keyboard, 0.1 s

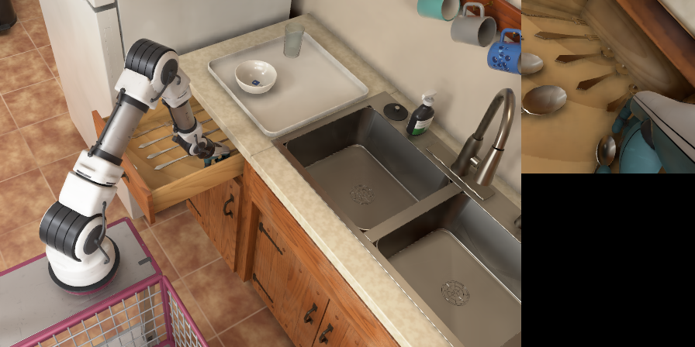R -48 1399 1195, 6 99 -10, 61 4 79, 30, tips 16 16 107, 16 78 108, 6 43 74, -10 40 66. Camera 2121, 6 76 64, 100 -7 0

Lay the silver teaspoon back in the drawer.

> f1 s1 x7 thumb 0 1 0
